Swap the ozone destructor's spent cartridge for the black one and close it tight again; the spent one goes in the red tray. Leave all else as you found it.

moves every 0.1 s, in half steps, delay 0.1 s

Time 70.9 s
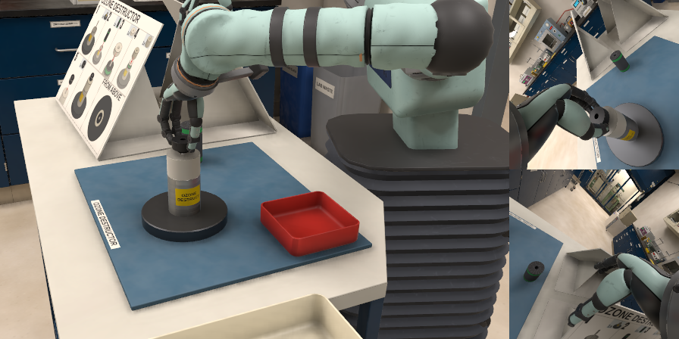C525 R478557530500600500400500494080t513490603i518589604m503590605e509505606 L474583447500600500563500423029t513482604i518439605m503440605e558533414

L501498501500586500500t500502500i500498500m500498500
L500498503500602500500t500506500i500495500m500495500
L500498503499606501500e409508545
L502496504497606500500i500498500
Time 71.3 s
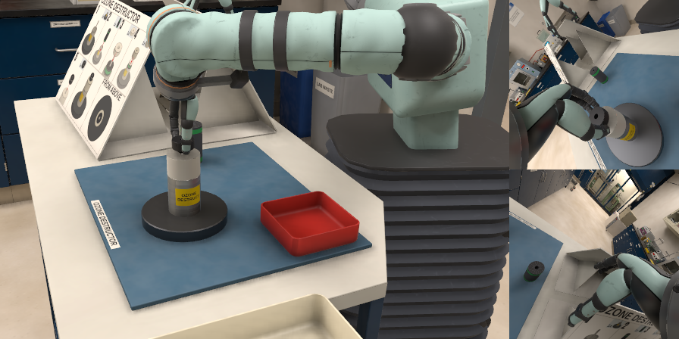C525 R478557530500600500400500494080t513490603i518589604m503590605e509505606 L474583447500600500515500401035t513484604i518437605m503437605e547536418

L503494503499606499500t500501500i500499500
L503494503499606499500
L504496504497606500500
L504496504497606500500
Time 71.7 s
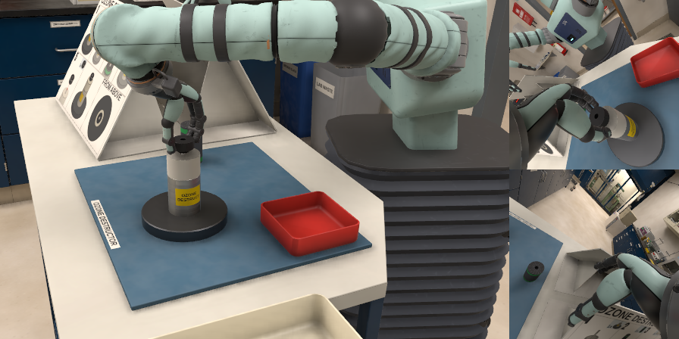C525 R478557530500600500400500494080t513490603i518589604m503590605e510505606 L474583447500600501439501421041t513488604i518434605m503434605e529534429

L503494503497606500500
L501494501497606500500
L503496500497606500500
L504496501497608500500
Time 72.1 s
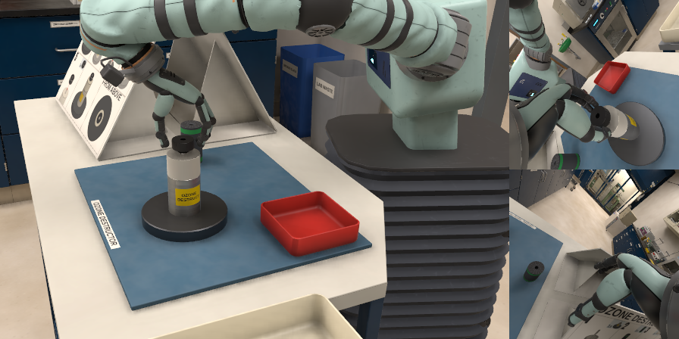C525 R478557530500600500400500494080t513490603i518589604m503590605e510505606 L474583447500600501400500499041t513488604i518434605m503434605e521524442

L504496501497606500500
L504496501497606500500
L503496500500606500500
L501496501500604500500
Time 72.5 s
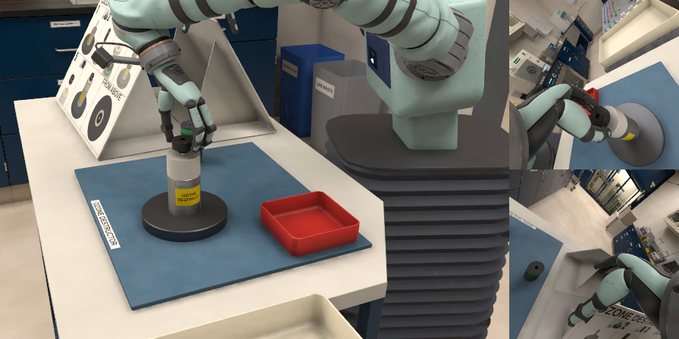C525 R478557530500600500400500494080t513490603i518589604m503590605e510505606 L474583447500600500424500565041t513488604i518434605m503434605e524518443

L501496501500604500500
L503496503500604500500
L503496503500604500500
L503496503501604501500
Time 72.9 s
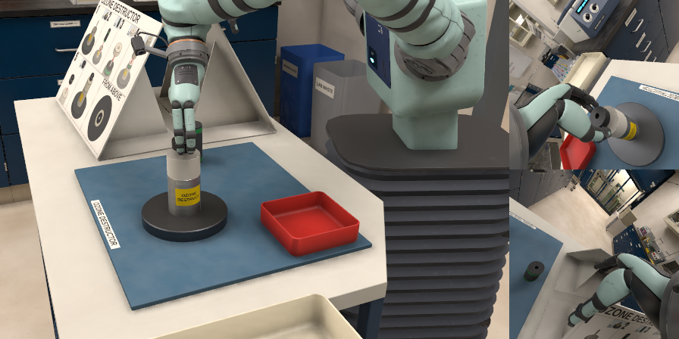C525 R478557530500600500400500494080t513490603i518589604m503590605e509505606 L474583447501600500494500600041t513488604i518434605m503434605e534514436

L501496501501604501500
L503496500501602501500
L503498500500604500500
L501498501500604500500
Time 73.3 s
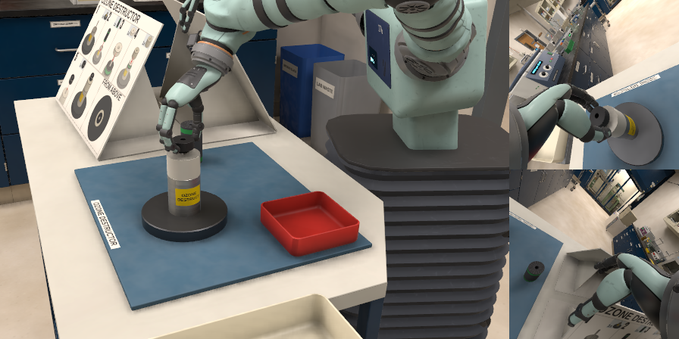C525 R478557530500600500400500494080t513490603i518589604m503590605e509505606 L474583447500600500568500573041t513488604i518434605m503434605e550517423

L501496501501596501500
L501494499503560503500
hold
hold
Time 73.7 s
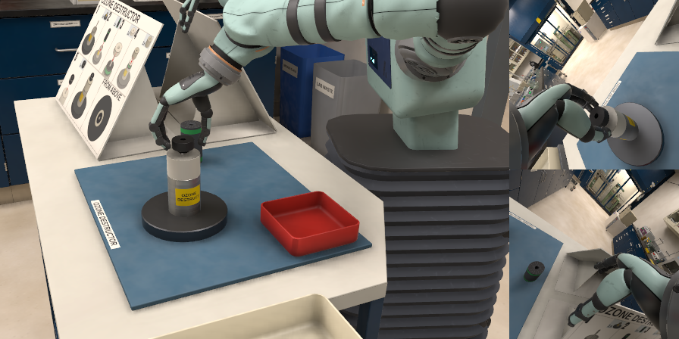C525 R478557530500600500400500494080t513490603i518589604m503590605e509505606 L474583447499600499599501516041t513488604i518434605m503434605e562524416

hold
Lt500497500i500503500m500502500
Lt500495500i500505500m500505500
Lt500495500i500505500
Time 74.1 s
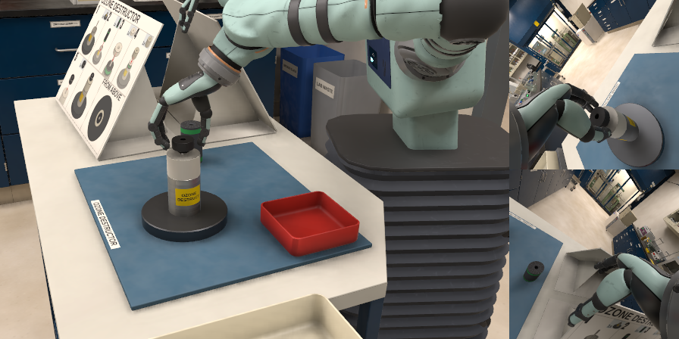C525 R478557530500600500400500494080t513490603i518589604m503590605e509505606 L474583447500600500599500515040t513487604i518435605m503434605e562524416

Lt500495500i500505500m500504500
Lt500496500i500499500m500504500
Lt500496500i500499500m500504500
Lt500501500m500504500
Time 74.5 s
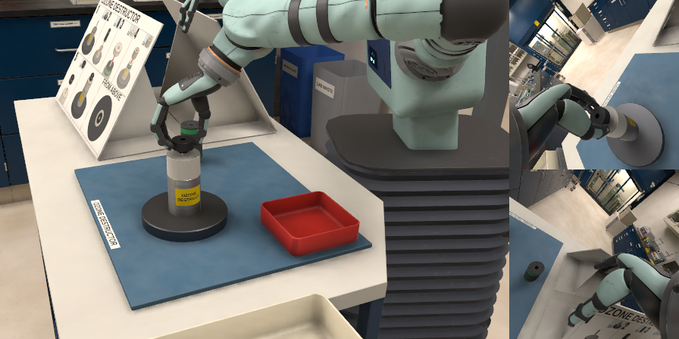C525 R478557530500600500400500494080t513490603i518589604m503590605e509505606 L474583447500600500599500516030t513482605i518438605m503441605e562524416

Lt500496499i500503500m501501500
Lt501488498i500508499m501503499
Lt501485496i500510498m500504498
L503496503499494499500
L502498504499456499500t501485496i499509498m500506498
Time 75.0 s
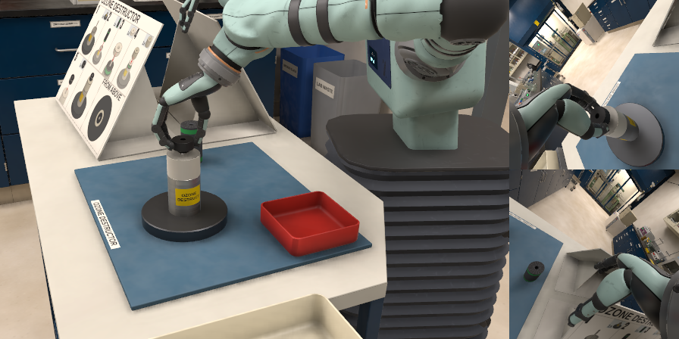C525 R478557530500600500400500494080t513490603i518589604m503590605e509505606 L474583447500600500599500516027t513480604i518440605m503441605e562524416

L502498504500416500500t501486497e445470529
L503496503500396500500t502485497i499510498
L501496501499392499500t503483495i499512497
L501496501499392499500t503481494i499513497m501507498
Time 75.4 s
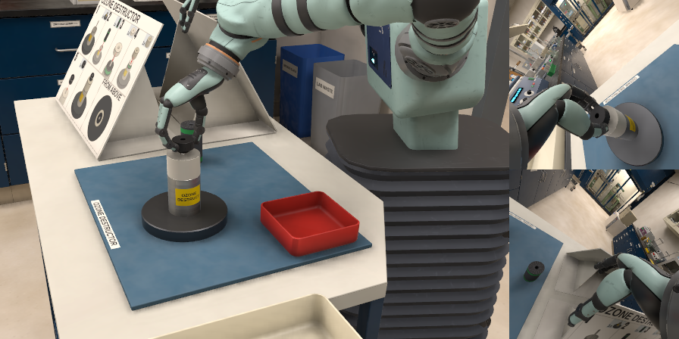C525 R478557530500600500400500494080t513490603i518589604m503590605e509505606 L474583447500600501578499563027t512480604i518440605m503442605e553519421

L503496503499392501500t503479494i499513497
L503496503499392501500
L503496503499392499500
L503498503499392499500
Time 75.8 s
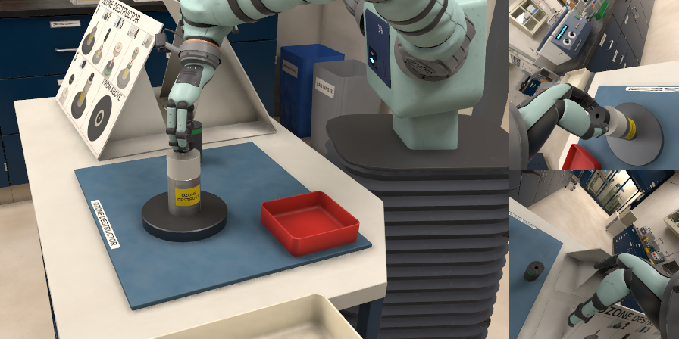C525 R478557530500600500400500494080t513490603i518589604m503590605e509505606 L474583447499600501497499600026t512480604i518440605m504442605e533515436

L501498501499394499500
L503496500500396500500
L504496501500394500500
L504498501500394500500
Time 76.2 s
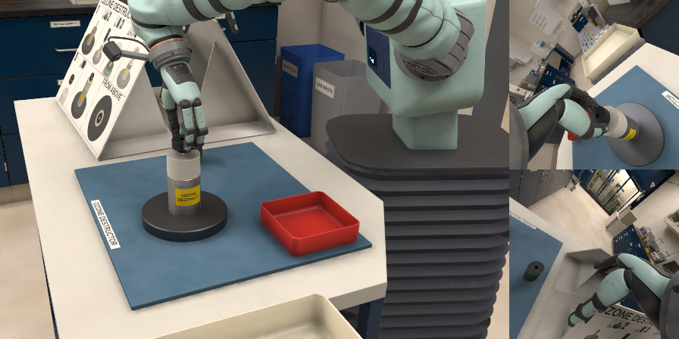C525 R478557530500600500400500494080t513490603i518589604m503590605e510505606 L474583447500600500432500574026t512480604i518440605m504442605e525517442

L504496501500396500500
L504496501500396500500
L504498501500394500500
L504496501500394500500
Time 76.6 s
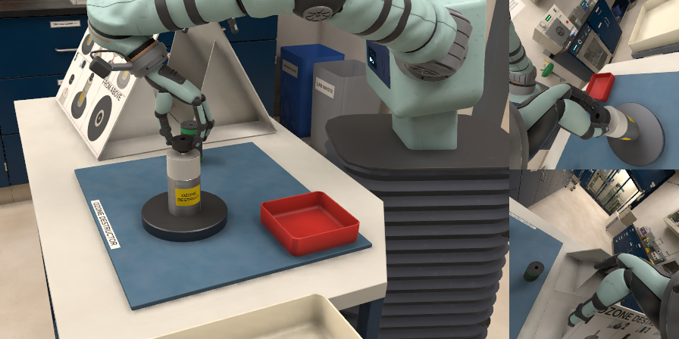C525 R478557530500600500400500494080t513490603i518589604m503590605e510505606 L474583447500600500400500501026t512480604i518440605m504442605e521524443

L504496501500396500500
L504496501499396501500
L506496503499394501500
L506494503500394503500
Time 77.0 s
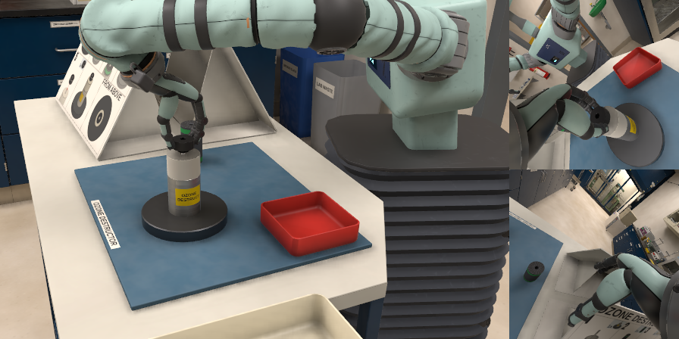C525 R478557530500600500400500494080t513490603i518589604m503590605e510505606 L474583447501600499429500429026t512480604i518440605m504442605e527533432

L504494501500394503500
L503492503501392501500
L503492503500392503500t505479494m500507498
L503492503500394503500
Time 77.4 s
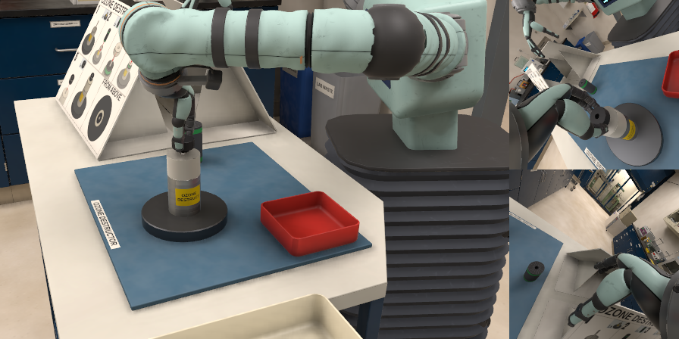C525 R478557530500600500400500494080t513490603i518589604m503590605e510505606 L474582447501600499503499400026t511480604i518440605m504442605e544536419

L504492504500402503500
L504494504502440504500
L502494504502480504500
hold
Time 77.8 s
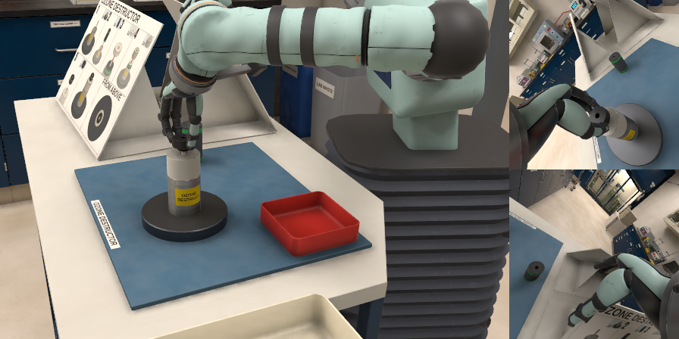C525 R478557530500600500400500494080t513490603i518589604m503590605e509505606 L474582447501600501564500423026t513480605i517440605m503442605e558534414

L502496504499500501500t502486496i500509498m500504499
hold
hold
L504480504499504501500
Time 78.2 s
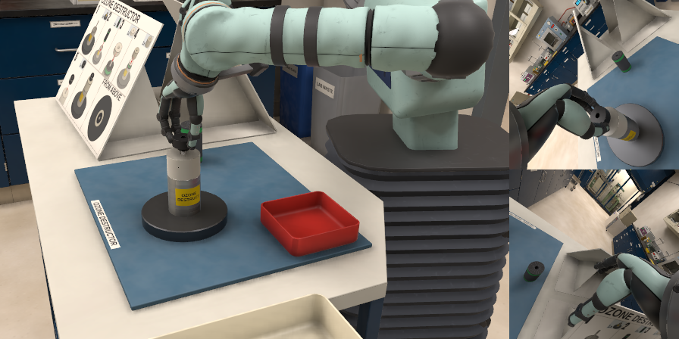C525 R478557530500600500400500494080t513490603i518589604m503590605e509505606 L474582447500600501566500425026t514480604i518440606m503442605e559534414

L508466509t501487497i499508498
L523462528500504500500t501488497m501503499
L540472549500506500500t500489498
L552500565500508500500i500508498
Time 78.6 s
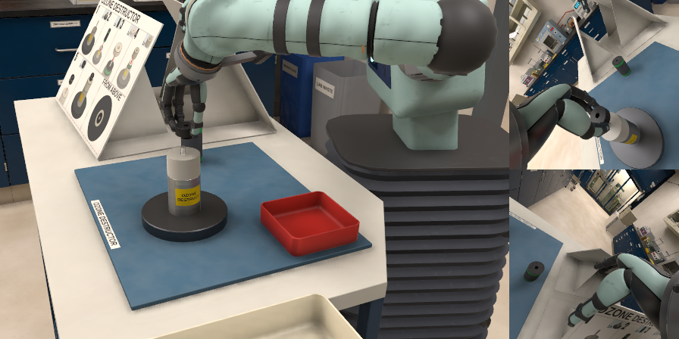C525 R478557530500600500400500494080t513490603i518589604m503590605e509505606 L476577449500600500564500423027t514480604i518439605m503442605e560532414

L555532571500508500500t500487497i500509498m500504499
L549562562500506500500t501486497
L540582549501506499500t501485496i499509498
L529592537501506499500e484514499
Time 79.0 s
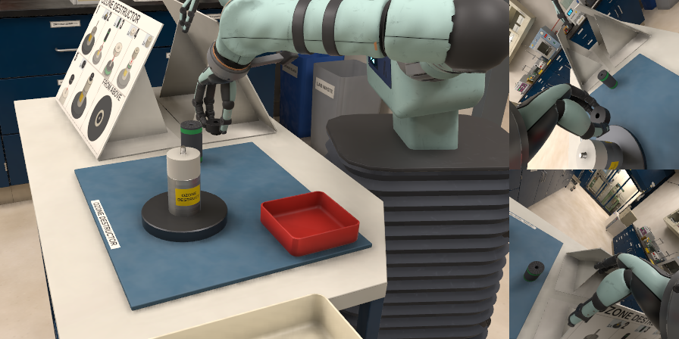C525 R478557530500600500400500494080t513490603i518589604m503590605e509505606 L487586464500600500559500419027t514480605i518440605m503442605e564533413

L518594524500506500500
L512582516500508500500t501486497
L508566509500508500500
L504548504500506500500
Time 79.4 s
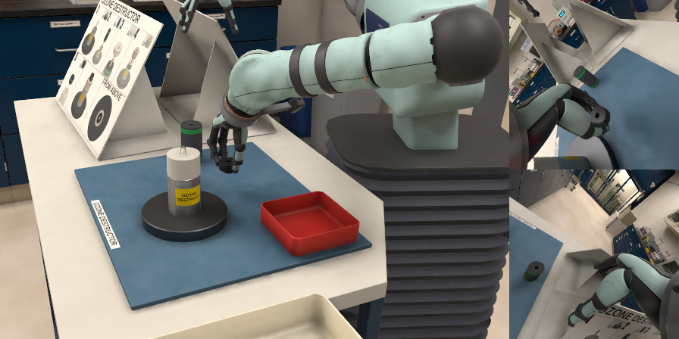C525 R478557530500600500400500494080t513490603i518589604m503590605e509505606 L491606469500600500555500416027t514480605i518439605m503442605e560537413

L503532503500506500500t500489497i500508498
L503520503t500491498i500507499m501503499
L501512501
L501504501
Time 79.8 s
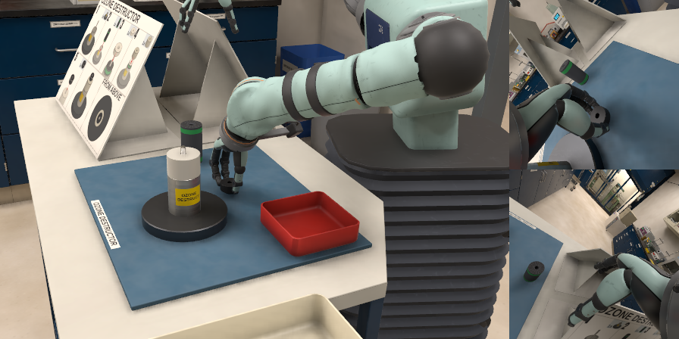C525 R478557530500600500400500494080t513490603i518589604m503590605e509505606 L491613469500600500552500415027t513480605i518440605m503442605e558539413

hold
Lt500489498
Lt500490498
Lt500493498i500505499m500502499
Lt500497500i500502500m500501500
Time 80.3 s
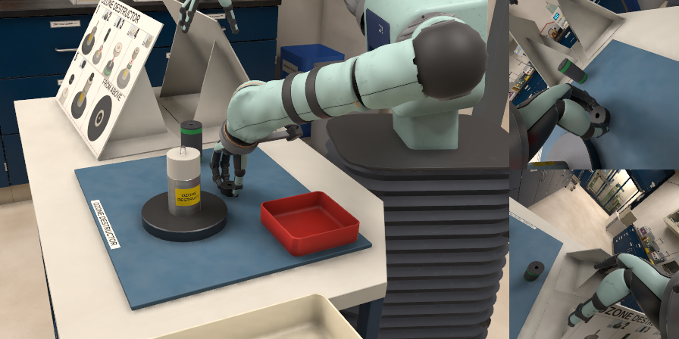C525 R478557530500600500400500494080t513490603i518589604m503590605e509505606 L491614469500600500552500415027t513481605i518440605m503442605e558540413

Lt500501500i500499500m500499500
Lt500501500i500499500
Lt500501500i500498500m500498500
Lt500502500i500497500m500497500
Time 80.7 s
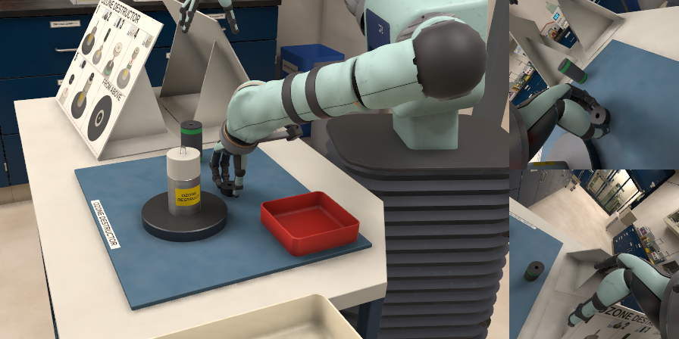C525 R478557530500600500400500494080t513490603i518589604m503590605e509505606 L491614469500600500552500415031t513483605i518438606m503440605e558540413

Lt500506500i500495500m500494500
Lt500510500i499490500m500489500
Lt500514500i499486500m500485500
Lt500516500i500484500m500483500
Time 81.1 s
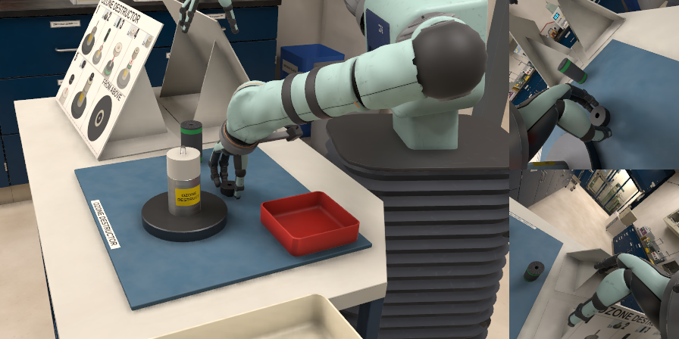C525 R478557530500600500400500494080t513490603i518589604m503590605e509505606 L491614469500600500552500415046t513490605i518430606m503432605e558540413

Li500490500
Li500496499
hold
L503494503
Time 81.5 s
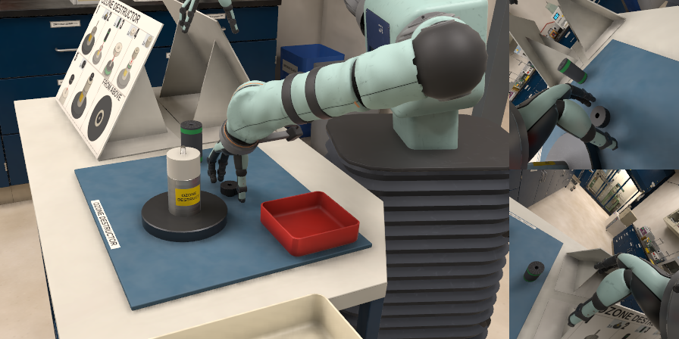C525 R478557530500600500400500494080t513490603i518589604m503590605e509505606 L491614469500600500552500415073t513504605i518418606m503418605e558540413

L503492503
L501480501
L501466501
L500448500
